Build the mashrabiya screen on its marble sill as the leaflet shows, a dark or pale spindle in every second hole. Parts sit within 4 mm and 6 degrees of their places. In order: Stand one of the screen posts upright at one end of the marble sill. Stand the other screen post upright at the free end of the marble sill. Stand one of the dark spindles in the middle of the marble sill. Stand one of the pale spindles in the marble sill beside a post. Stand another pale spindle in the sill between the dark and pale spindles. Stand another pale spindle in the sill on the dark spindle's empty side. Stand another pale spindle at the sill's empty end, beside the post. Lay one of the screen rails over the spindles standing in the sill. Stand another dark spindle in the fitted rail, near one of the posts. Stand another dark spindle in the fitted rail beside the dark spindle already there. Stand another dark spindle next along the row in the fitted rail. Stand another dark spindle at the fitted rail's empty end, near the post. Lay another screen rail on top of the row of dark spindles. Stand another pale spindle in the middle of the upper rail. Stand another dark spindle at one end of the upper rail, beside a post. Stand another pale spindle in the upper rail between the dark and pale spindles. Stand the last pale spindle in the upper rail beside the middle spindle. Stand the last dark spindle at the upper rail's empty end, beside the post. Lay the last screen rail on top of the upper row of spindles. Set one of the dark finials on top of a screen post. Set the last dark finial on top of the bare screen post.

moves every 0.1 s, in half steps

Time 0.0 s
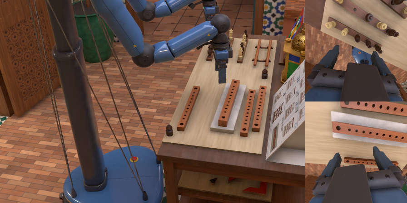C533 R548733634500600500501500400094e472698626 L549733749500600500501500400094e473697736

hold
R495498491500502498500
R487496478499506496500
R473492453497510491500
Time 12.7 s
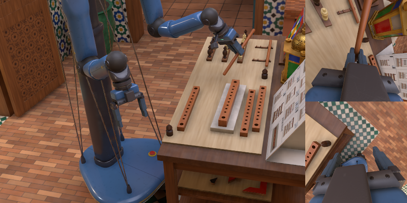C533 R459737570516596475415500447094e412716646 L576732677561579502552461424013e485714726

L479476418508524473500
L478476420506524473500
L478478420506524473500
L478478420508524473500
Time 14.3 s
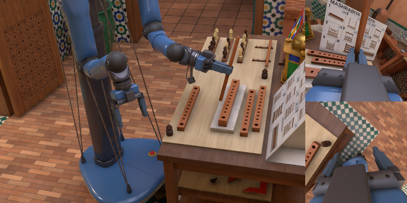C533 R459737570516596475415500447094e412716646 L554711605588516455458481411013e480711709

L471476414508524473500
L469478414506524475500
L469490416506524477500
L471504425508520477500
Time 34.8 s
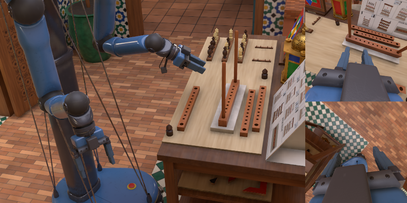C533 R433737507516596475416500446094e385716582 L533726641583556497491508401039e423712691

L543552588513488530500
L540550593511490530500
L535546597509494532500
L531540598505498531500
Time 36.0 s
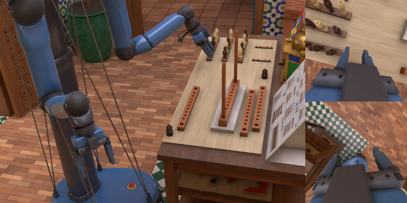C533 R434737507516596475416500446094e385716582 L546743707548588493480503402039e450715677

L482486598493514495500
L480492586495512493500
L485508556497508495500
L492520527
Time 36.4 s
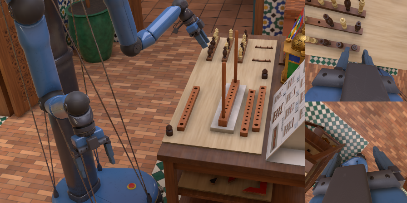C533 R433737508516596475416500446094e385716582 L542742725550585485471500404039e455715683

L496516510
hold
L500500498
hold
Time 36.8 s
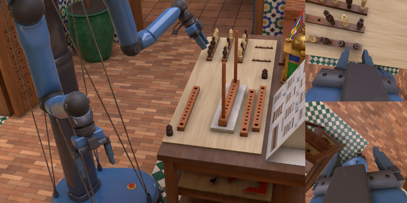C533 R434737507516596475416500446094e385716582 L542744726550585485471500404039e455715684

L502500500
L507510497
L513520494500500498500
L521534493
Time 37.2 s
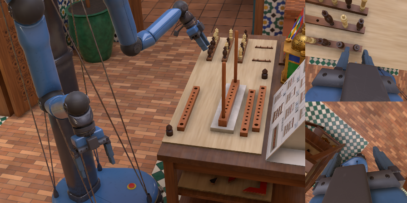C533 R433737507516596475416500446094e385716582 L544747725551585485471500404039e455715683

L526540492
L522534491
L515526494
L508514499
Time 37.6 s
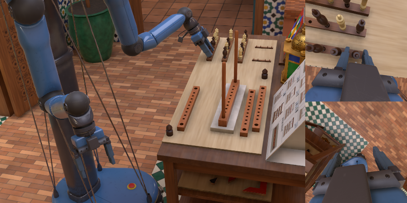C533 R434737507516596475416500446094e385716582 L548754724551585485471500404039e456714684

hold
hold
L498498498500500500461
hold
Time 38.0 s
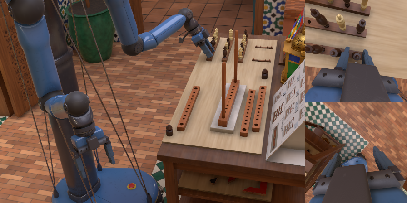C533 R433737507516596475416500446094e385716582 L549755724551585485471500404039e456714684

L500500500
hold
hold
hold
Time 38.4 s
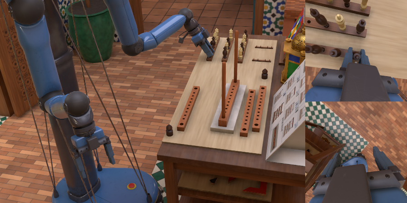C533 R433737507516596475416500446094e385716582 L549755724551585485471500404022e456714684

hold
hold
L500482500
L498462498
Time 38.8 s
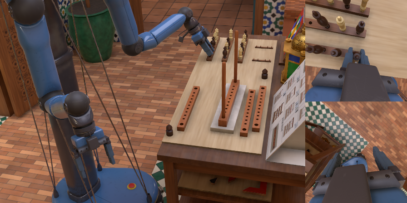C533 R434737507516596475416500446094e385716582 L549752724551585485471500404021e456714684

L499440484
L498428463
L495446432500502500500
L493472406
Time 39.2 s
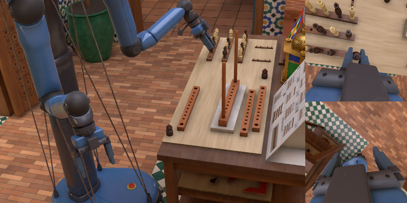C533 R433737508516596475416500446094e385716582 L548740713551585485471501404021e455715681

L491488393
L491494389
L491496389498502500500
L491496391
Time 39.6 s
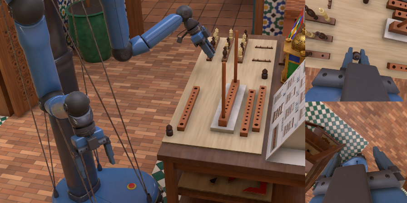C533 R433737507516596475416500446094e385716582 L546738688551585485470501404021e446716675

L491496391
L491498389
L491498389
L491496389500502500500
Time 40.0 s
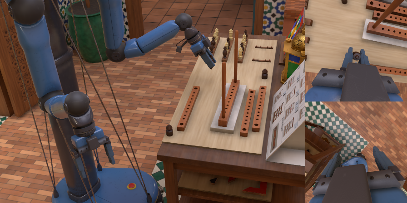C533 R433737507516596475416500446094e385716582 L544738664551585485470501405021e439716674

L491496389
L491496389498502502500
L491496389
L493498390498502500500
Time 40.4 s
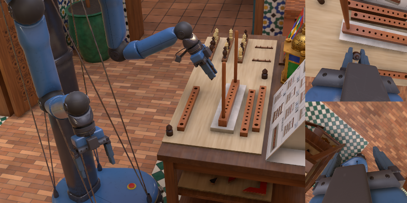C533 R433737507516596475416500446094e385716582 L542737639550585484469500405021e442716675

L507500392
L524506397500502500500
L547514410
L564518429
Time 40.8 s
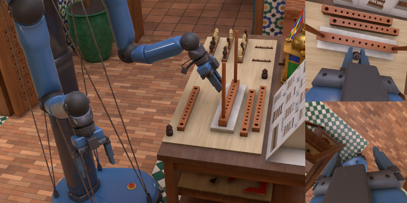C533 R433737507516596475416500446094e385716582 L549739618550585484469501405021e453715669

L559516457
L544510481
L521504495
L506500501
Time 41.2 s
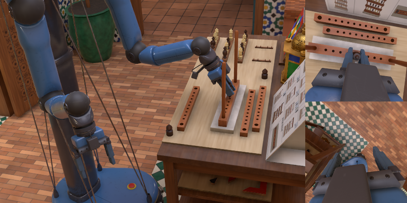C533 R434737507516596475416500446094e385716582 L557741613550585484468500405021e462713663

hold
L500498500
hold
L500500500
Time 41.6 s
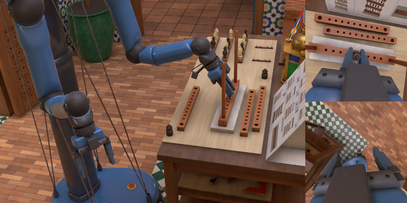C533 R433737507516596475416500446094e385716582 L557741613550585484468500405021e462713663

L500504500
L500512502
L500516502
L500516500
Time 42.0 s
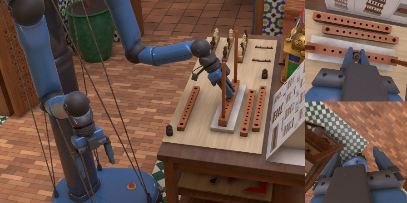C533 R433737507516596475416500446094e385716582 L557744614550585484468500405021e461713664

L500512500
L500506500
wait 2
L500500500500500500510
L500500500500500500509
hold
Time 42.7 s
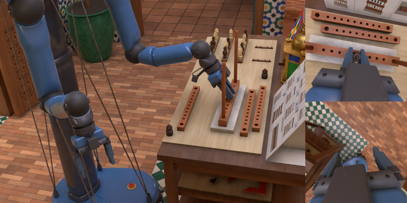C533 R433737507516596475416500446094e385716582 L557745614550585484468500405021e461713664

hold
hold
hold
L498498502
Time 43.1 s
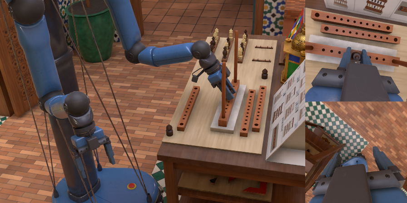C533 R434737507516596475416500446094e385716582 L557745614550585484468500405030e461713664

L487490504
L472482510
L450470520
L434460534500500500508
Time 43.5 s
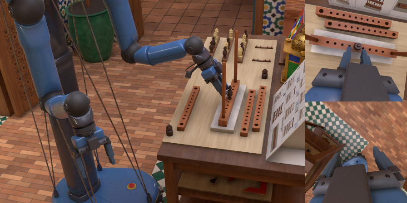C533 R434737507516596475416500446094e385716582 L549740617550585484468500405030e456714666

L449464553
L477476571
L508490588
L531500596
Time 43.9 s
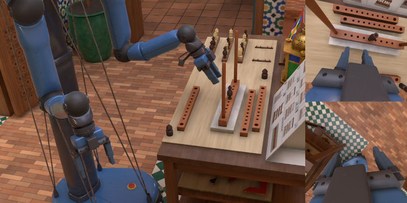C533 R433737507516596475416500446094e385716582 L546736634550585483468500405038e448716672

L541504598
L539504597500498500500
L537502597
L539502599
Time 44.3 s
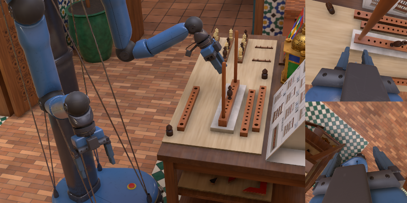C533 R434737507516596475416500446094e385716582 L555737655550585483469500405038e450715673

L539504599
L539504597
L539504597500498500500
L539504597
